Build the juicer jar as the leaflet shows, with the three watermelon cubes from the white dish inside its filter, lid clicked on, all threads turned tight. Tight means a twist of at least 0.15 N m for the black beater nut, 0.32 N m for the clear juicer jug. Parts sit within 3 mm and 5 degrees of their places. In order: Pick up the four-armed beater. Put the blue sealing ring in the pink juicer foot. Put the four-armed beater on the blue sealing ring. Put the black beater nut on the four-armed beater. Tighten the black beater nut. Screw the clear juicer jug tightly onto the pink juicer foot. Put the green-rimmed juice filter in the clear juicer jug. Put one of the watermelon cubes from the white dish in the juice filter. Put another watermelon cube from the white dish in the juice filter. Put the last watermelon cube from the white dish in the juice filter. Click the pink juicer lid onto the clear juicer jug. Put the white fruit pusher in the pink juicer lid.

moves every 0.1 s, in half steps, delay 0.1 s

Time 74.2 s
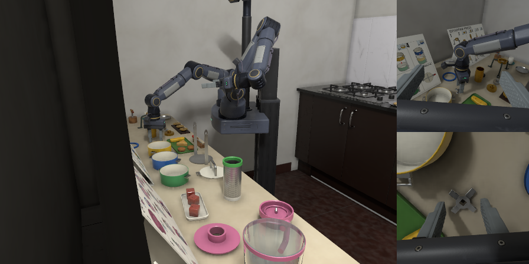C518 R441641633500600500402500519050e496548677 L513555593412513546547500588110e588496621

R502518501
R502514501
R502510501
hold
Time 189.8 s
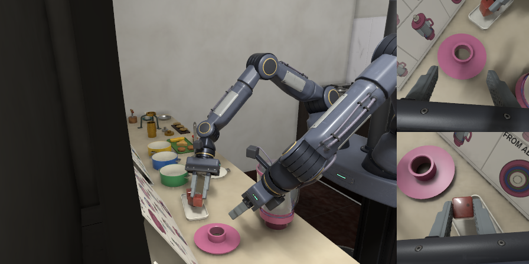C518 R502623460484576437403499524029e564526523 L528610417452576544567500574070e613516413

R559414488502488499500e549436495
R563416487502488499500e555438496
R566416485500488500500e554442502
R566420485499488498500
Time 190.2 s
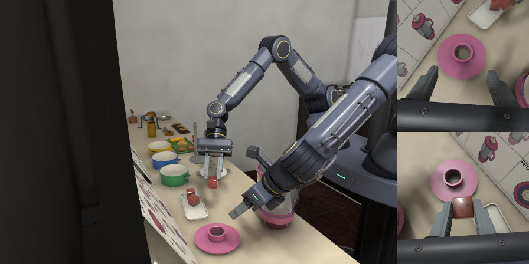C518 R517603457490576436401500515029e575511524 L528610417452576544567500574070e613516413

R569424485500488500500
R574430485500488500500
R576436485500488500500
R580448487502488499500
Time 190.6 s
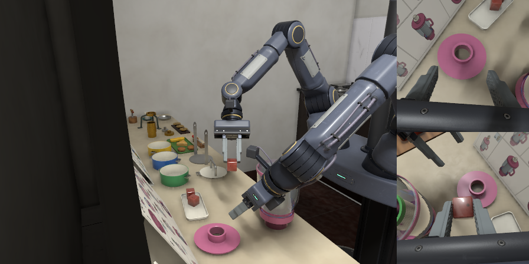C518 R530590453495576435400499507029e587500527 L528610417452576544567500574070e613516413

R586460485500490497500
R591476484499490498500
R592490483498488501500
R582506486500488500500
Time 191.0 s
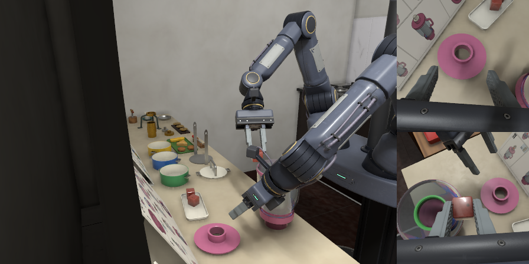C518 R549585450501576435400500499029e597494531 L528610417452576544567500574070e613516413

R570520490500492500500
R550534493499494498500
R533542498
R516544501500498500500
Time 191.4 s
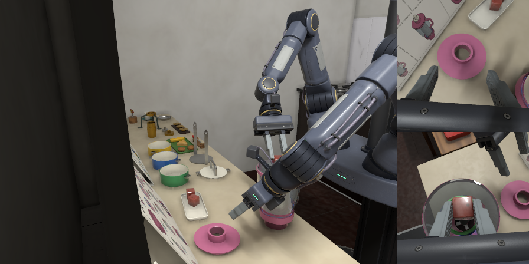C518 R561593447504576435400500494029e597495530 L528610417452576544567500574070e613516413

R506538501
R501528502
R501518502
hold
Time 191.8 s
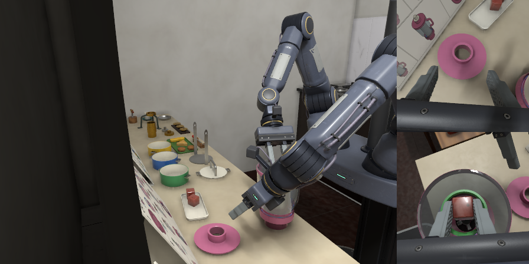C518 R561598447504576435400500494029e592497529 L528610417452576544567500574070e613516413

hold
hold
R502498503500500500507
hold
